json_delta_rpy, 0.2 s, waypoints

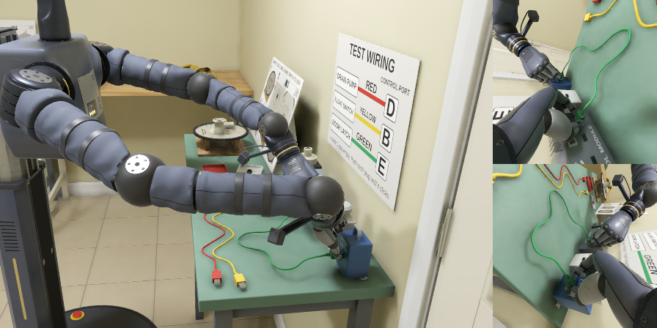R 695 -341 51, 53 9 -85, -24 97 -5, 4, tips 20 34 123, 16 60 126, 7 45 62, -10 43 56, -22 42 51. L 670 -167 52, 53 6 -85, -6 100 3, 3, tips 19 -34 123, 16 -60 126, 7 -45 63, -10 -43 56, -22 -42 51. Camera 486 -1136 566, 2 92 -38, 100 -1 3

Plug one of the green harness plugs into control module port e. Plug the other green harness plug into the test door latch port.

{"right": {"position": {"x": 8.7, "y": 1.4, "z": -3.6}, "rotation": {"roll": 0.5, "pitch": -0.2, "yaw": -1.4}, "grip": 0.00, "thumb": {"thumb_x": -0.1, "thumb_y": 27.2, "thumb_z": -11.1}, "index": {"index_x": 5.6, "index_y": -30.8, "index_z": -15.2}, "middle": {"middle_x": -0.1, "middle_y": 0.0, "middle_z": 0.3}, "ring": {"ring_x": -0.2, "ring_y": -0.2, "ring_z": 0.0}, "little": {"little_x": 0.4, "little_y": -0.2, "little_z": 0.3}}, "left": {"position": {"x": 11.0, "y": 7.9, "z": -5.1}, "rotation": {"roll": 0.0, "pitch": 0.0, "yaw": 2.1}, "grip": 0.00, "thumb": {"thumb_x": -0.2, "thumb_y": -27.4, "thumb_z": -12.2}, "index": {"index_x": 5.5, "index_y": 31.4, "index_z": -14.9}, "ring": {"ring_x": -0.1, "ring_y": -0.2, "ring_z": -0.2}, "little": {"little_x": 0.4, "little_y": 0.0, "little_z": 0.1}}}
